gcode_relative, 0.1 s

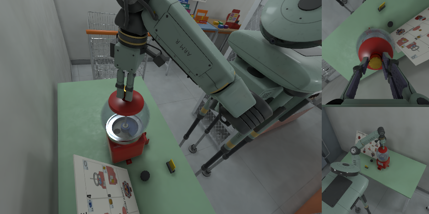R 711 -29 1166, 2 -2 -100, 58 82 0, 37. Base. Camera 813 292 1462, -42 -56 -72, -89 40 21

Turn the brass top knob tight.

G91 G1 X-0.1 Y0.0 Z-0.3 A0.0 B0.0 C0.0 S39.5
